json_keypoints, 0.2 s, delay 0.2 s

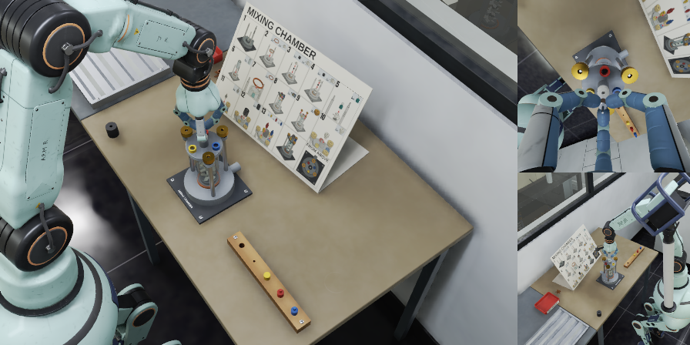R 375 102 220, 0 -1 -100, 50 -86 0, 9, tips 0 -14 132, 10 6 132, -11 6 132. Base. Camera -9 -684 1235, 33 49 -81, 82 -57 -1
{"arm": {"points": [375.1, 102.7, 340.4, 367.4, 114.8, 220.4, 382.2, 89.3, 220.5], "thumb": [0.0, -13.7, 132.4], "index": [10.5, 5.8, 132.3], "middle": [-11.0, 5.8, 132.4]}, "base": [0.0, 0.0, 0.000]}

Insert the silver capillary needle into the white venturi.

{"arm": {"points": [375.8, 102.8, 334.4, 370.7, 111.7, 214.4, 380.7, 94.5, 214.4], "thumb": [0.0, -12.3, 130.8], "index": [7.7, 4.4, 130.6], "middle": [-7.9, 4.1, 130.6]}, "base": [0.1, 0.1, 0.000]}
